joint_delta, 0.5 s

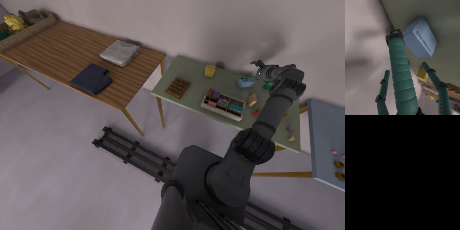R joints 12 2 72 43 40 46 0, 896 -47 101, 63 37 -68, -60 -33 -73, 128. Torso joints 759. Base. Camera -3 196 753, 42 20 -89, 43 -90 0

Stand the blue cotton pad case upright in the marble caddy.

R501500526495526484476500
